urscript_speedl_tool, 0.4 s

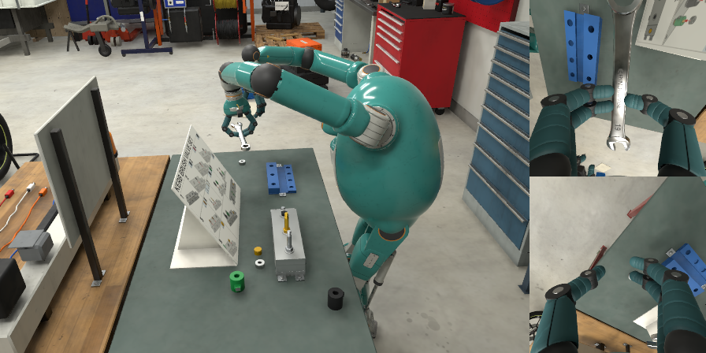R -70 652 1704, 0 100 -1, 71 0 -70, 34, tips 0 -26 145, 12 25 147, -12 25 147. L -105 642 1448, 11 99 4, -98 11 -18, 12, tips 0 17 130, 12 -13 131, -12 -13 131. Base. Camera 830, -2 49 87, 100 4 0

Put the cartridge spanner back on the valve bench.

speedl(in_tool([0.000, 0.000, 0.000, 0.00, 0.00, 0.00]), a=5) # right
rq_move(187) # right
set_thumb([0.000, 0.000, 0.000]) # right
set_index([0.000, 0.000, 0.000]) # right
set_middle([0.000, 0.000, 0.000]) # right
speedl(in_tool([-0.125, 0.059, 0.007, 0.01, 0.19, 1.74]), a=5) # left
rq_move(255) # left
set_thumb([0.000, 0.000, 0.000]) # left
set_index([0.000, 0.000, 0.000]) # left
set_middle([0.000, 0.000, 0.000]) # left
set_base([0.000, 0.000, 0.000])
